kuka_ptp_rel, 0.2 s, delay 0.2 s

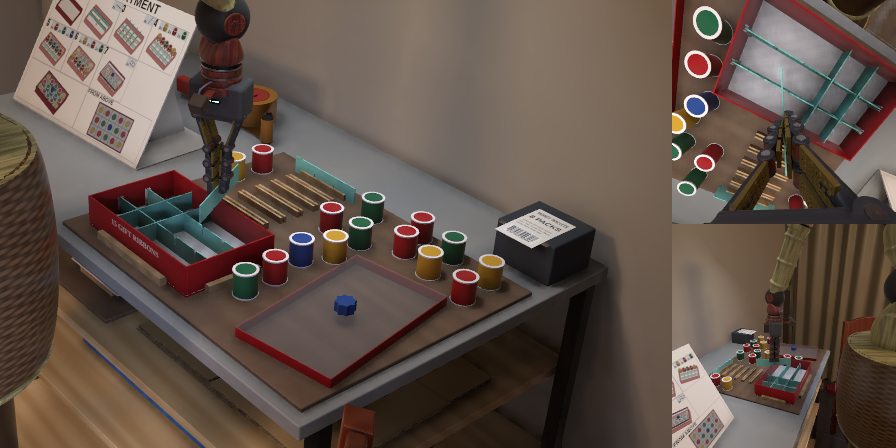R joints 16 16 42 101 2 21 -40, 480 -121 111, 0 1 -100, -39 92 1, 1. Torso joints 331. Base. Camera -626 -1236 913, 69 54 -49, 64 -76 7

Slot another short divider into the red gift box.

PTP_REL {A1 1.06, A2 -1.82, A3 1.01, A4 2.62, A5 0.76, A6 -1.74, A7 3.97}
GRIP(0.0)
